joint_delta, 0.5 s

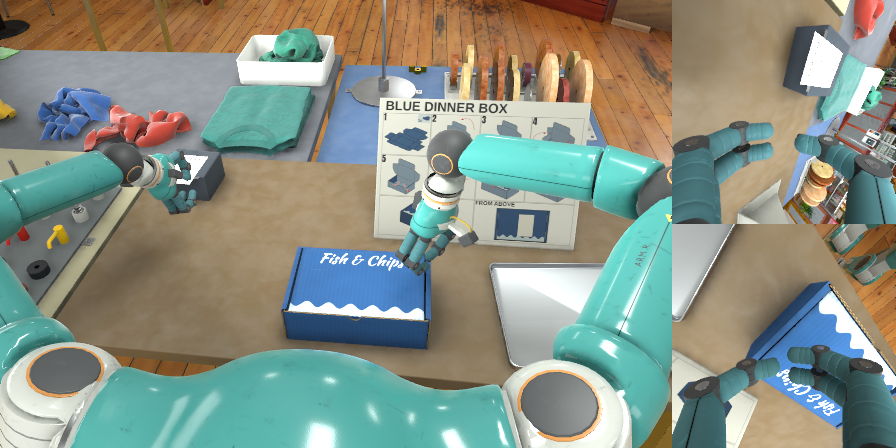R joints 105 63 -83 103 101 -76 -73, 485 -141 125, 2 11 -99, -71 70 7, 7, tips 0 -13 129, 12 11 131, -12 12 131. L joints 90 77 -81 84 79 -35 -140, 692 349 131, 68 -14 -72, 73 9 68, 20, tips 0 19 130, 12 -18 130, -12 -18 131. Torso joints 450. Base. Camera -196 -77 805, 75 10 -65, 9 -99 -5

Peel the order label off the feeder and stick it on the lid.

R469519522381587480494501t500500500i500501500m500500499 L403485537412244643617499t500500500i500500500m500500500 B500500500
